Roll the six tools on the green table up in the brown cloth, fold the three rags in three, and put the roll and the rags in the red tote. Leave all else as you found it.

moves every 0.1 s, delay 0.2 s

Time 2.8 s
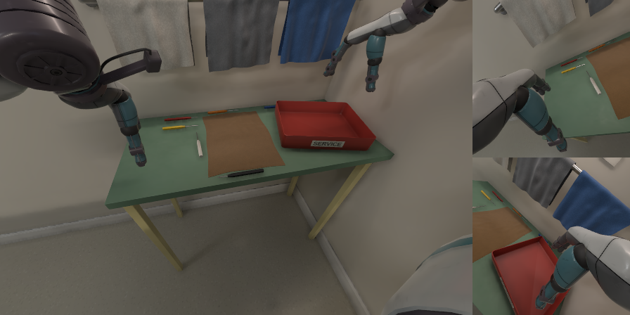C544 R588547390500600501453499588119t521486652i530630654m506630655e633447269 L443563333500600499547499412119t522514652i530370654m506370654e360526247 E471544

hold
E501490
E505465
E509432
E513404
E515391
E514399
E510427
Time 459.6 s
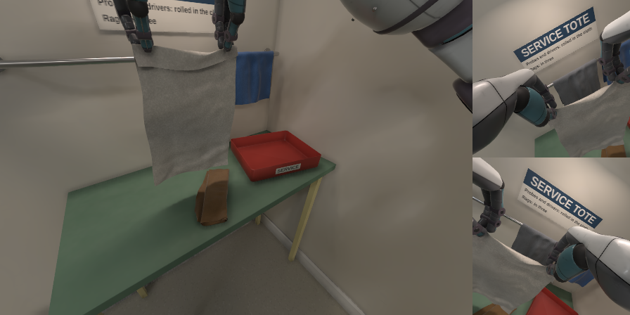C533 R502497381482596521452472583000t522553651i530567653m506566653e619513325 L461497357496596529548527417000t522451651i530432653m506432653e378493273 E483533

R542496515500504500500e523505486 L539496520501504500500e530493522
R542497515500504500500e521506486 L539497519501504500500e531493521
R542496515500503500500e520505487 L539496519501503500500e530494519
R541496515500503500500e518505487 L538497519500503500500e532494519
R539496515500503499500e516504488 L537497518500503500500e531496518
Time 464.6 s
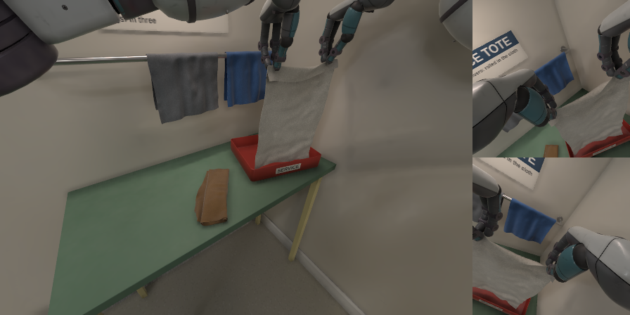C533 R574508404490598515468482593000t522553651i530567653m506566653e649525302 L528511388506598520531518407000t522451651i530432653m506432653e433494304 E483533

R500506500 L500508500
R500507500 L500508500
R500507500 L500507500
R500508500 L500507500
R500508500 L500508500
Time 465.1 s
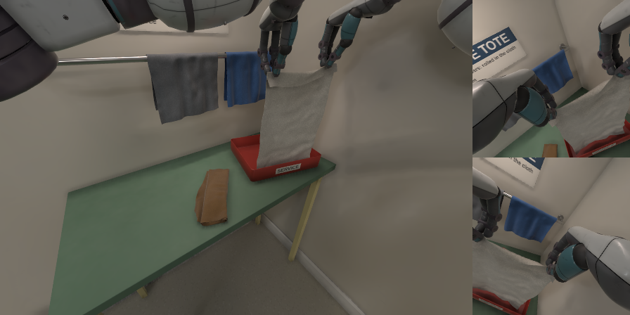C533 R574511404490598515468482593000t522553651i530567653m506566653e650526301 L528515388506598521532518407000t522451651i530432653m506432653e432496305 E483533

R500508501 L500508501
R499508502 L500508502
R499508503 L499508503
R499508504 L499508504
R498507506 L498507506
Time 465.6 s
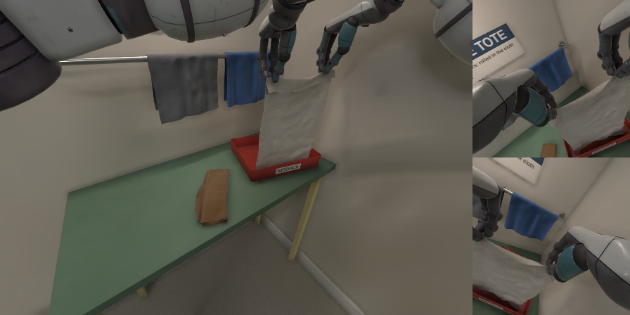C533 R573515405490598515468482593000t522553651i530567653m506566653e651528300 L528519388506598520531518407000t522451651i530432653m506432653e432498305 E483533

R497506507 L497506507
R497505509 L497505508
R497505509 L497505509
R496505510 L497505510e500500500
R496506510 L496507510
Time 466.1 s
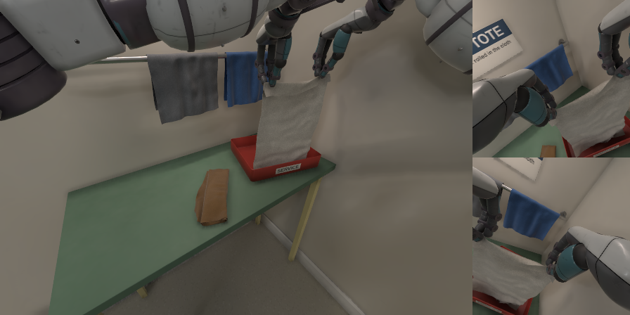C533 R572518409490598515468482593000t522553651i530567653m506566653e650528302 L527522392506598520532518407000t522451651i530432653m506432653e432501306 E483533

R496508510 L496508510
R497511510 L496510510
R497512510 L497511511
R497512510 L497512511
R496512510 L497513510
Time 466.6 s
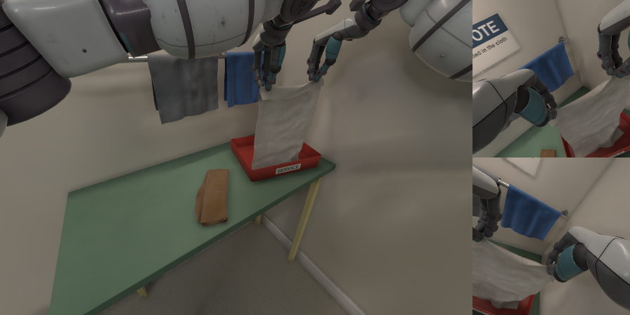C533 R570523414490598515468482593000t522553651i530567653m506566653e648530304 L525526398506598520531517407000t522451651i530432653m506432653e431503307 E483533

R496513511 L496513510
R496513511 L496513511
R496514511 L496513511
R496514512 L496514512
R496514512e496501504 L495514512e501505502
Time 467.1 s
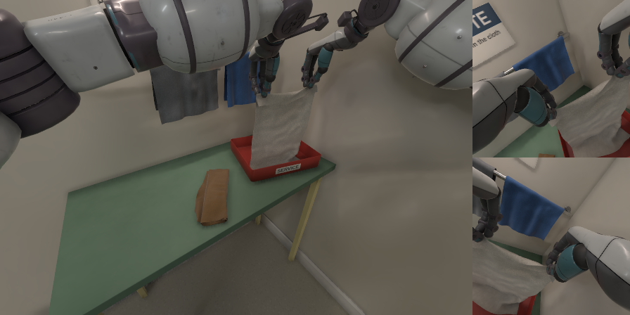C533 R568529419490598515468483593000t522553651i530567653m506566653e646532307 L523533403506598520532517407000t522451651i530432653m506432653e432508308 E483533

R496514513e497500503 L495515512
R495514512 L495514512
R495515512 L496515513
R495514513 L496514513
R496514513 L495515513
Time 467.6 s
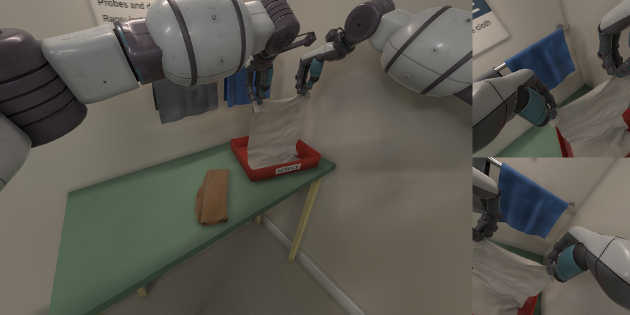C533 R566537426490598515468483593000t522553651i530567653m506566653e643533310 L521541410506598520532517407000t522451651i530432653m506432653e432512310 E483533

R496514512 L495514513
R496514512 L496513512
R496513512 L496512511
R496511510 L496511509
R497508507 L497509507
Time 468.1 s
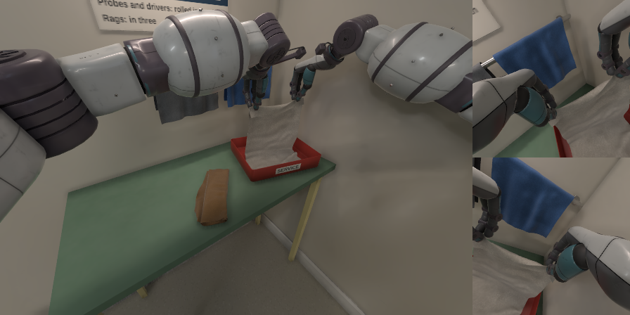C533 R564544433490598515468483593000t522553651i530567653m506566653e640535313 L519548416506598520531517407000t522451651i530432653m506432653e433517311 E483533

R499504504 L499505504
R500502501 L500501502e501499500
R500500500 Le500495499
hold
L499501500
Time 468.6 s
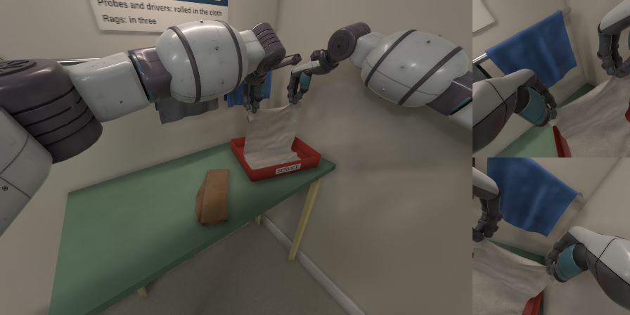C533 R563547435490598515468482593000t522553651i530567653m506566653e639536314 L518550419506598520532518407000t522451651i530432653m506432653e433518311 E483533

hold
hold
R500500500
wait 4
R500500499 L501500499
R500501498 L501501498
R501502496 L501501496
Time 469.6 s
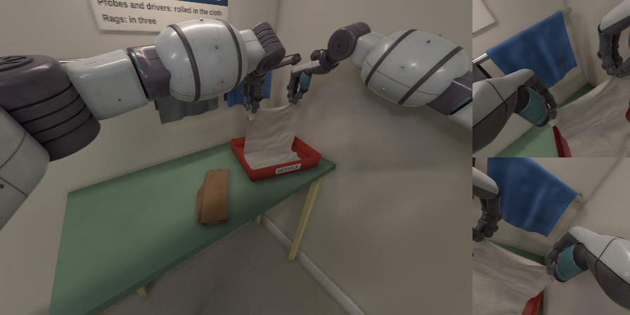C533 R563547435490598515468482593000t522553651i530567653m506566653e639536314 L518550419506598520532518407000t522451651i530432653m506432653e433517311 E483533

R502503494 L501502494
R502504492 L501504492
R502506491499500500500 L502506491499500500500
R503508490 L503509490
R504511489499500500500 L504511489
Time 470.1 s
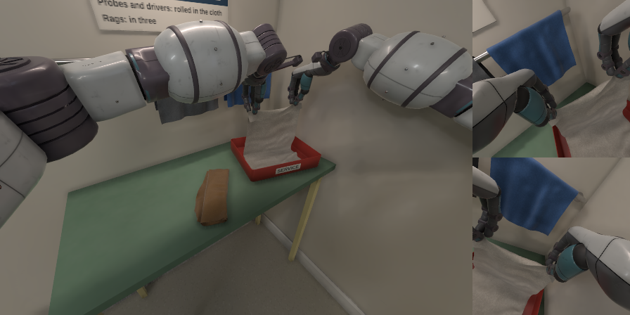C533 R564548432490598515468482593000t522553651i530567653m506566653e641537312 L519552416506598520532518407000t522451651i530432653m506432653e431518311 E483533

R505513487499500500500 L505513488499500500500
R505514487 L505513487
R504514486498500500500 L505514486498500499500
R505515487e510500489 L504515486
R504514487 L504515487
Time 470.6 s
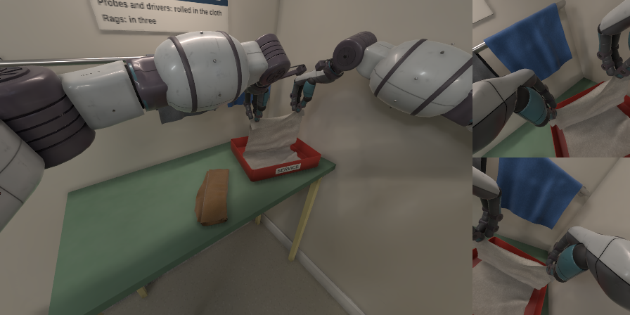C533 R566554426490599514469484594000t522553651i530567653m506566653e647539306 L521558409506598519532516407000t522451651i530432653m506432653e429522311 E483533

R505514487499500500500 L505514487499500500500e498502500
R505515486 L505514487
R505515486498500500500 L505514487498500500500
R505514487 L505515486
R504514487 L505515486
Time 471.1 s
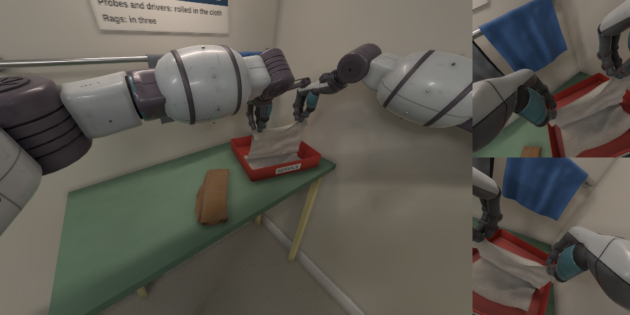C533 R568562418490599512469485594000t522553651i530567653m506566653e652540300 L523565402507598518532514406000t522451651i530432653m506432653e427525311 E483533

R505514487499500499500 L504515487499500500500
R504515486 L505514487498500499500
R505515486498499500500 L505514487e498505500
R505515486 L505515487e499503500
R505514487499500500500 L505514487499500500500
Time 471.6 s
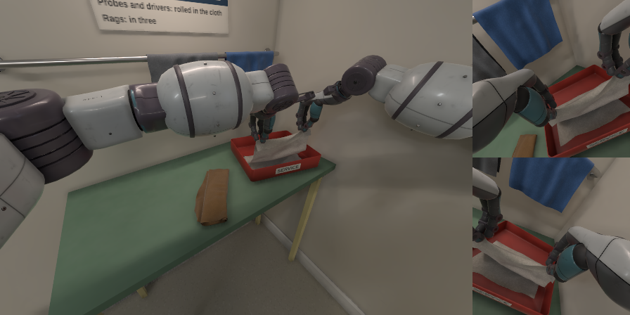C533 R570569412491599511469487594000t522553651i530567653m506566653e655541295 L525572396508598516532512406000t522451651i530432653m506432653e426528311 E483533

R504513488 L504514487
R503511490499500500500 L503511490499500500500
R502508493 L502508493
R502505496499500500500 L502505496499500500500
R501503498
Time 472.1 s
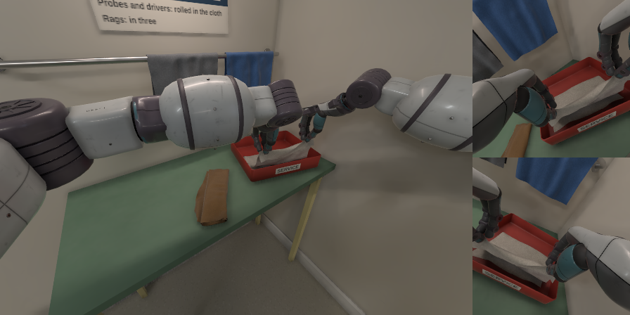C533 R573576405491599509468489594000t522553651i530567653m506566653e660542289 L528580389508599514532511406000t522451651i530432653m506432653e425531311 E483533

hold
L500500499
hold
L500500500
hold
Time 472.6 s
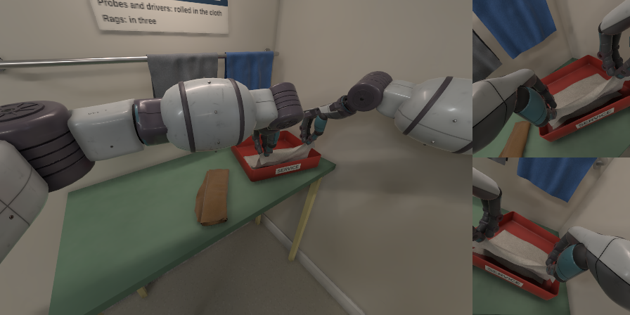C533 R573577404491599508468490594000t522553651i530567653m506566653e660542289 L528581388508599513532510406000t522451651i530432653m506432653e425532311 E483533

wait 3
R500501501500500499500 L499501501
R499502502499500499500 L499502502499500499500
R498503504498500499500 L498503504498500499500
R498504505498500499500 L498504505498500499500
R498505506498500499500 L498505506498500499500
R498507507497500499500 L498506507497500499500
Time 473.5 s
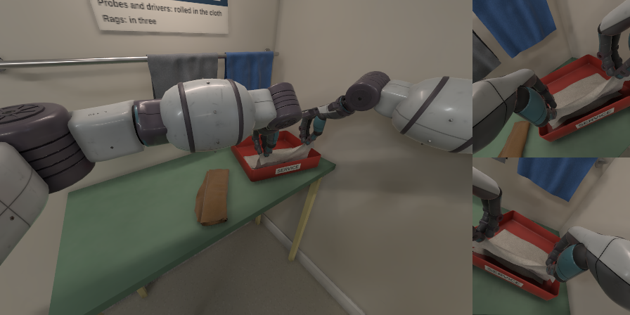C533 R572578405492600506468492594000t522553651i530567653m506566653e658542291 L528582389509599512532508406000t522451651i530432653m506432653e425533311 E483533

R497508509497500499500 L497507508497500499500
R497509510497500499500 L497508509497500499500
R496510510497500499500 L497508508497500499500
R496510511497500499500 L497508508497500499500e501502500
R496510511497500499500 L497508509497500499500
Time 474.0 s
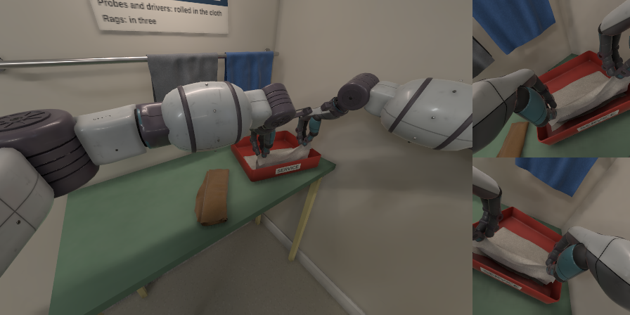C533 R571582409494600501468497595000t522553651i530567653m506566653e654543297 L527585393511599506532503405000t522451651i530432653m506432653e426536311 E483533

R496509510497500498500 L497508509497500499500
R497509510497500498500 L497509509497500498500
R496509511497500499500e489498514 L496508509497500498500
R496509511496501499500e489498513 L496507509496500499500
R497508510496501498500 L497507509496500499500
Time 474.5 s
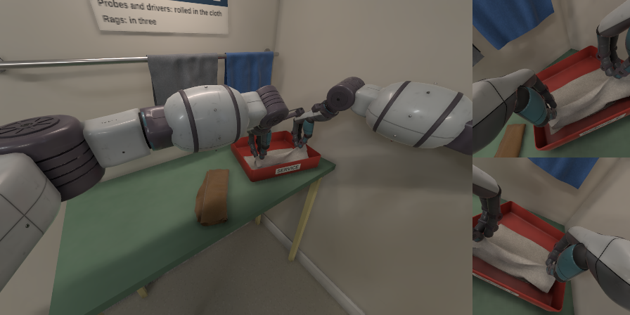C533 R569587415496600495468504595000t522553651i530567653m506566653e649544303 L525590397513599500532496405000t522451651i530433653m506432653e427539312 E483533

R496507510496500498500 L497505510497500498500
R497509510496500498500 L497508509496500498500
R496508511497500499500 L496507509496500499500
R497508510497500499500 L497507508497500499500
R497507509497500498500 L498506507497500499500
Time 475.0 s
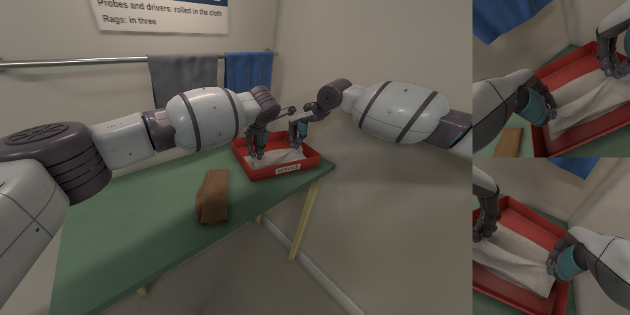C533 R568591419498599488468511594000t522553651i530567653m506566653e644545309 L524593401515599494532489406000t522451651i530433653m506432653e429541312 E483533

R497506508497500498500 L498505506497500499500
R497505506498500499500 L498503505498500499500
R499503504 L498502504
L499501502
R500500500500500500500 L500500500500500500500
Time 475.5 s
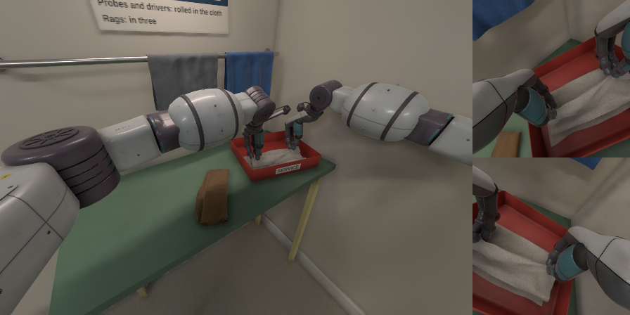C533 R566595423501598482469517593000t522553651i530567653m506566653e638546315 L522596405517598488531483407000t522451651i530433653m506432653e432543313 E483533

hold
hold
hold
Rt501503499i500498499m500501500 Lt500496499i500503499m500499500
Rt500492501i500507501m500509501 Lt499506501i500493501m500491501
Rt500479502i500516501m500516501 Lt499517502i500483502m500483502
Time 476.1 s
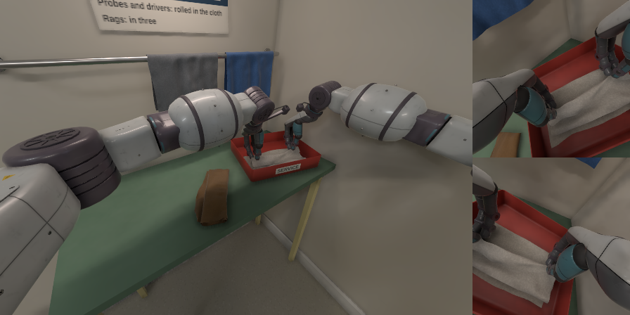C533 R566595424501598482469517593000t522553651i530567653m506566653e638546315 L522596405517598488531483407000t522451651i530433653m506432653e432543313 E483533

Rt500476502i500517501m500516501 Lt499521501i500480501m500483501
Ri500514501m500514501
Lt500507500
hold
Rm500501500
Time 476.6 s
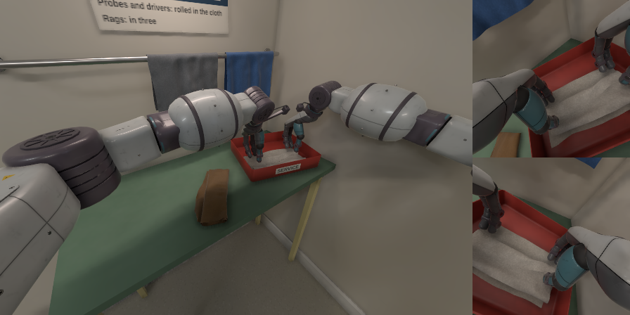C533 R566595424501598482469517593039t521528653i530587655m506588655e638546315 L522596405517598488531483407039t521472653i530412654m506412654e432543313 E483533

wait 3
R500499501
L500500501
hold
R499500500
L500500500
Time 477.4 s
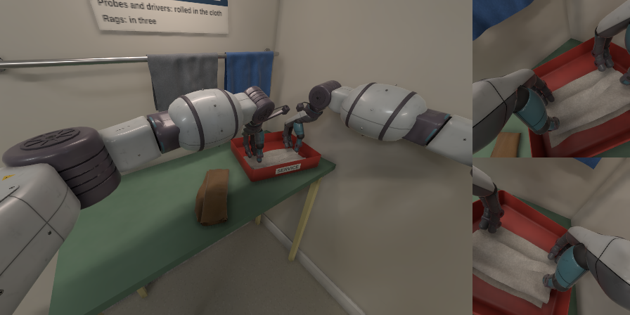C533 R566595424501598482469517593041t521527653i530588655m506589655e638546315 L522596405517598488531483407040t521473653i530412654m506412654e432543313 E483533

hold
R500500501 L499500501
Le501496501
R500500501
L500499500
hold
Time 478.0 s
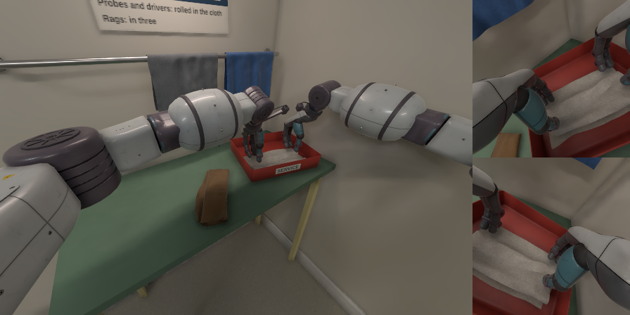C533 R566595424501598482469517593041t521527653i530588655m506589655e637546315 L522596405517598488531483407040t521473653i530412654m506412654e432542313 E483533

L500499501
R500499501
hold
L500499500
R500498500 L500497500
R500495500502500501500 L500495500502500501500
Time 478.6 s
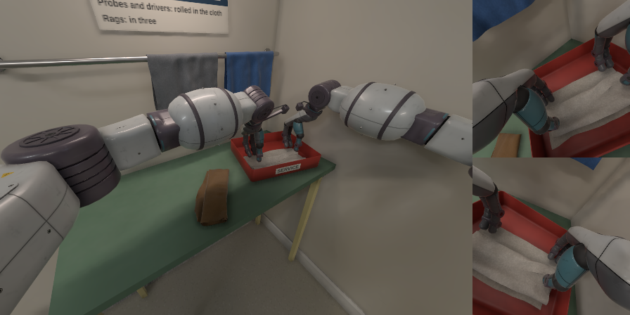C533 R566594425501598482469517593041t521527653i530588655m506589655e637546315 L522596406517598488531483407040t521473653i530412654m506412654e432542313 E483533

R500491499504500501500 L500492500504500501500
R500489499505500502500 L500489499505500502500
R500487499505500502500 L500487499505500502500
R501488499505500502500 L501487499505500502500
R501489499505500502500 L500489499505500501500
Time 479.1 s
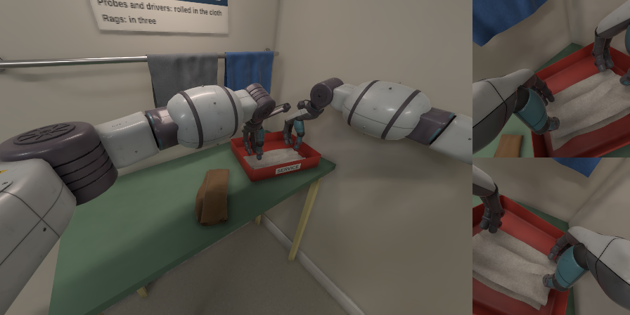C533 R566590425499599488468511594041t521527653i530588655m506589655e640545313 L522592406515599493532489406040t521473653i530412654m506412654e431539313 E483533

R500491499504500502500 L501491499504500501500
R499494499 L500494499502500501500
R500497500501500500500 L500496500501500501500
R501499500501500500500
hold
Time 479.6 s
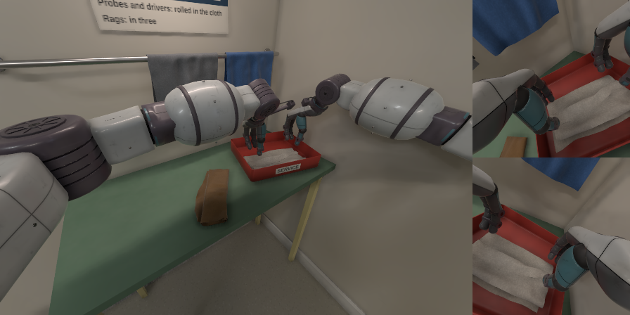C533 R566586425496600494468504595041t521527653i530588655m506589655e642545311 L522587406513599500532495405040t521473653i530412654m506412654e430538312 E483533

hold
hold
hold
R500501500t500504500i500496500m500496500 L501501499501500500500t500496500i500503500m500503500
R501502499501500500500t500508500i500492500m500492500 L502502498t500493500i500506500m500507500
R502504497502500501500t500510500i500490500m500490500 L503503497502500501500t500490500i500509500m500509500e500498500
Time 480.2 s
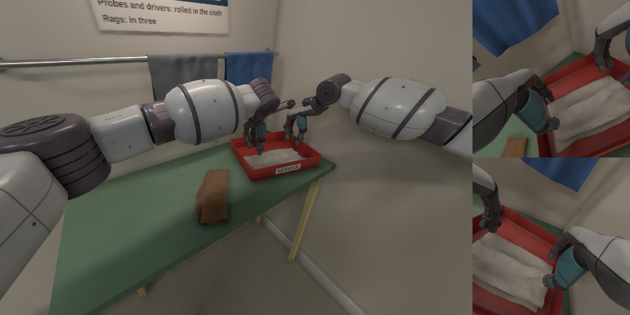C533 R566586425496600495468503595040t521528653i530588655m506588655e643545310 L522587406513599500532496405040t521473653i530412654m506412654e429537312 E483533

R503505495502500501500t500506500i500494500m500494500 L504504497503500501500t500489500i500510500m500510500e498498499
R504506495502500501500t500504500i500495500m500494500 L505506495504500501500t500490500i500511500m500510500
R504508494503500501500t500504500 L505508494504500501500t500497500i500505500m500505500
R504509494504500501500t500503499i500497499m500498499 L506508494504500501500t500497500i500504500m500504500
R505508494503500502500t500501500i500499500 L506507495504500502500t500499500i500501500m500501500
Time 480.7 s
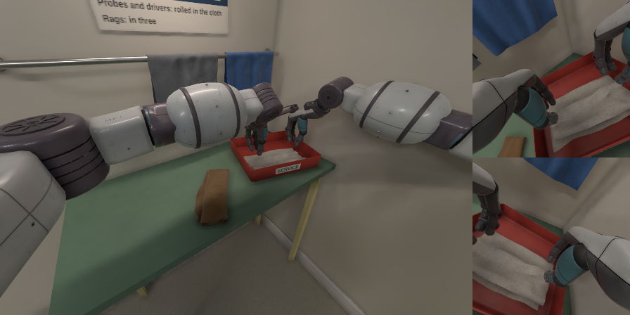C533 R567588423495600498468500595019t522538653i530577655m506577655e646546307 L524589404511599505532501405012t521458653i530426655m506426654e429538312 E483533

R505507494503500502500t500501500 L506507494504500502500t501495499i500504499m500502499
R505508494503500501500e510499488 L506507494504500501500t500498500i500501500m500501500
R504509493503500501500e510498488 L506508494504500501500t500498500i500502500m500501500
R505508494504500501500 L505508494504500502500t500495498i500504499m500502499
R504508494503500501500 L506508494503500502500t499500500i500499500m500499500
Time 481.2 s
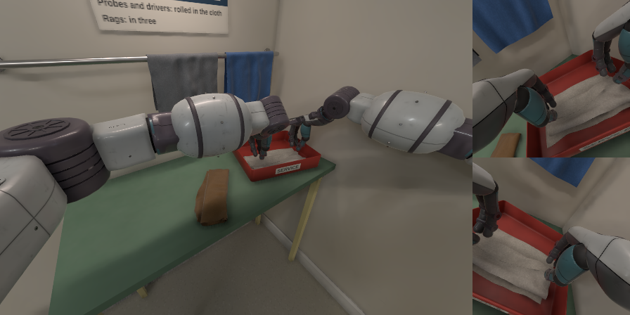C533 R569592420493600505468493595015t522540653i530575655m506576654e651546301 L527593401509599513532509406006t522455653i530429654m506429654e429539312 E483533

R503508495502500501500 L505507496503500501500t500502501i500498501m500499501
R502507497502500501500 L503507497m500499501
R501507498 L502507498501500500500e501500500
R501506499 L501506499
R501506500 L501506500
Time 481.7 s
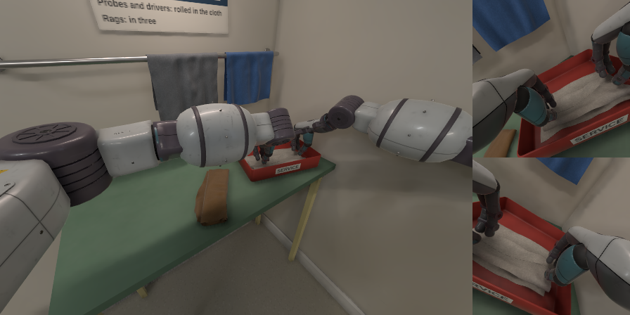C533 R571596418492599509468489594014t522541653i530575655m506576654e654547297 L529596399507598518532515406006t521455653i530429655m506429655e430541312 E483533

R501506500 L500507500
R500506501 L500506500
R500505500 L500505500
R500504500 L500504500
R500503500 L500503500
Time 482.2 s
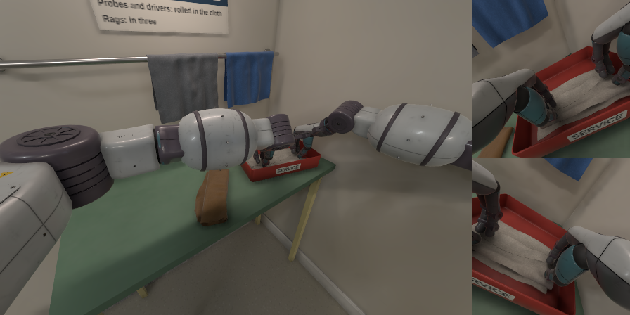C533 R571600418491599510468488594014t522541653i530575655m506576654e654548297 L529600399507598518532515406006t521456653i530429655m506429655e430542312 E483533

R500503500 L500502500
hold
hold
hold
Rt499500500
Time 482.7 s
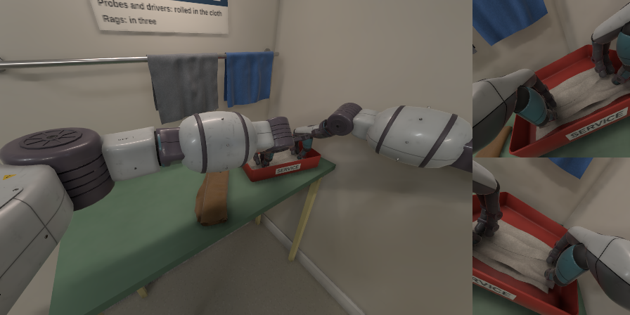C533 R571601418492599510468488594014t522541653i530575655m506576654e654548297 L529601399507598518532515406006t522456653i530429655m506429655e430543313 E483533

R500501501499500500500 L500501500
R500502501498500499500 L500502500499500500500
R499502501497500499500t500498500i500502499m500502500 L500502501498500500500t500501500i500499500m500499500
R499502501497500499500t500497500 L500502501498500499500t500502500i500498500m500497500
R499503501497500499500i500502500 L499502502498500499500t500501500i500499500m500499500
R500502502t500494501i500503501m500502501 L499502503497500499500t500505500i500497500m500497500
R500502503m500502501 L499501503t500503500i500499500m500499500
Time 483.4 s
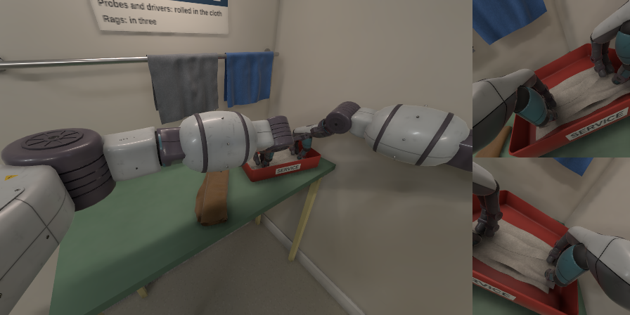C533 R571601418493600505468493595016t521540653i530577654m506577654e652548299 L529602399508598516532513406008t522456653i530427655m506427655e430544313 E483533

R500502503499500500500t500491501i500504500m500504501 L499501504498500500500t499506500i500496500m500495500
R499502503t500494501i500501500m500501500 L499501504t499504500i500499499m500497500
R499502503t500491500i500503500m500505500 L499501504499500499500t499507500i500496500m500494500
R499502503t500494500i500501500m500503500 L498501503499500499500t500504500i500498500m500497500
R499502503t500492500i500504500m500507500 L498501504t500507500i500495500m500495500
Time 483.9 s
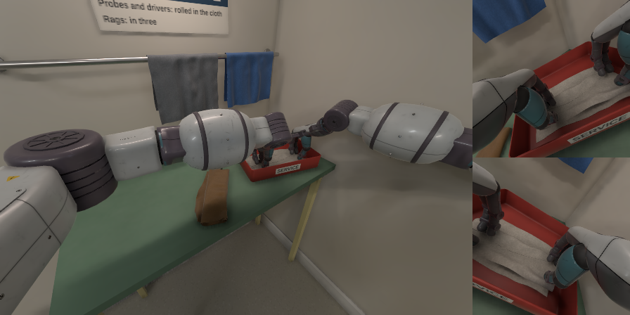C533 R571601419493600503468495595025t521535653i530580655m506580654e651548301 L529602401509599512532509406017t521461653i530424654m506423654e431544313 E483533

R499502503499500500500t500494500i500502500m500505500 L499501504499500500500i500497500m500498500
Rt500492500i500505500m500509501 L499501503t500508500i500495500m500495500
R499502503t500494500i500503500 L499501503499500500500t500506500m500498500
R499502503t500492500i500505500m500511501 L499501503t500508500i500494500m500495501
R499503503m500508501 L499501504499500500500i500497500
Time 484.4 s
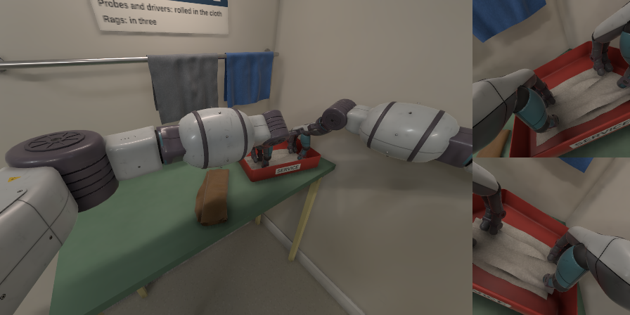C533 R571601420493600503468495595038t521527653i530585655m506585653e650549302 L528602402509599511532507405031t521469653i530418655m506417654e431544313 E483533

R500502503t500493500i499506499m500507500 L499501504t500508500i500495500m500493500
R500502503i500504499 L499501503t500505500i500497500
R500502503t500494501i500504500m500504500 L499501503500500499500t500507500i500495500m500492500e499497500
R499502502500500499500t500493500i500504500m500505500 L499501503
R499502502t500494500 L499501504499500500500t500508501i500494500m500491501
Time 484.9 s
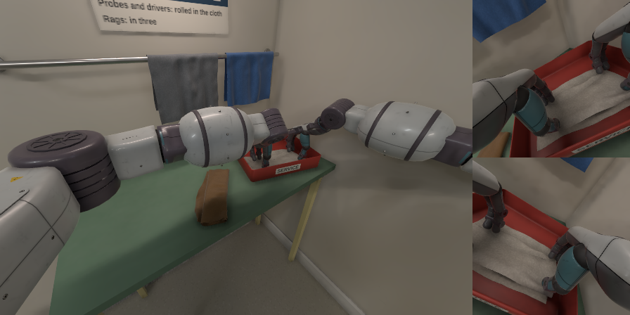C533 R570601422493600502468496595054t521520653i530592654m506596654e649549303 L527602404509599509532506405045t521477652i530412655m506411654e432544313 E483533

R499502503t500494500i500504500m500502500 L499501504i500496500
R500502503 L499501504t500508500i500492500m500491500
R500502503t500494500i500504500m500501500 L499501503t500505500i500495500
R499502503500500500500 L499501503t500507500i500494500m500495500
Ri500503500m500501500 L499501503i500497500m499500500
